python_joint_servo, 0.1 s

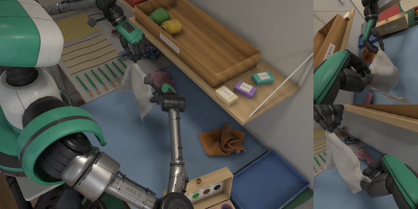R joints 46 52 -54 121 74 -50 39, 402 -15 260, -27 53 -80, 88 47 1, 0, tips 15 42 123, 21 57 125, 4 57 124, -13 53 121, -27 54 109. L joints 67 64 -53 120 100 -69 -18, 408 130 358, 3 -7 -100, -35 93 -7, 1, tips 17 -43 122, 21 -59 125, 4 -58 124, -12 -54 122, -27 -56 109. Torso joints 349. Base. Camera -26 -653 1092, 38 55 -75, 83 -56 1
right.servo_j([0.795, 0.911, -0.942, 2.104, 1.288, -0.872, 0.689])
right.gripper.move(0.000)
right.move_thumb(0.015, 0.042, 0.123)
right.move_index(0.021, 0.057, 0.125)
right.move_middle(0.004, 0.057, 0.124)
right.move_ring(-0.013, 0.053, 0.121)
right.move_little(-0.027, 0.054, 0.109)
left.servo_j([1.168, 1.114, -0.917, 2.088, 1.742, -1.198, -0.311])
left.gripper.move(0.001)
left.move_thumb(0.017, -0.043, 0.122)
left.move_index(0.021, -0.059, 0.125)
left.move_middle(0.004, -0.058, 0.124)
left.move_ring(-0.012, -0.054, 0.122)
left.move_little(-0.027, -0.056, 0.109)
torso.move(0.349)
base.move(0.000, 0.000, 0.000)

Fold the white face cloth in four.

right.servo_j([0.828, 0.916, -0.948, 2.130, 1.203, -0.924, 0.747])
right.move_thumb(0.017, 0.053, 0.118)
right.move_index(0.020, 0.049, 0.122)
right.move_middle(0.004, 0.054, 0.123)
left.servo_j([1.145, 1.150, -0.932, 2.145, 1.638, -1.128, -0.157])
left.gripper.move(0.000)
left.move_thumb(0.017, -0.053, 0.118)
left.move_index(0.021, -0.050, 0.122)
left.move_middle(0.004, -0.055, 0.123)
left.move_little(-0.027, -0.057, 0.109)
